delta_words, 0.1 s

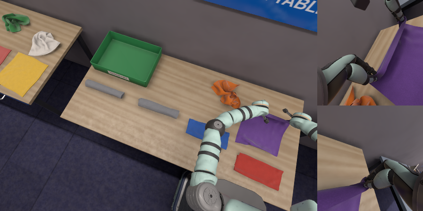R 811 1031 276, 5 100 1, 94 -5 33, 0, tips 10 31 106, 15 39 104, 2 40 106. L 611 1032 358, 3 100 3, -74 5 -67, 0, tips 13 -31 105, 19 -43 106, 4 -43 106. Base. Camera 1122, 0 94 34, 100 0 0

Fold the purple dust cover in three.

R right 2 away 1 tipaway 0t505523491i501493497m501493496 L away 2 tipaway 0t501480492i497513494m500505497 B500500500
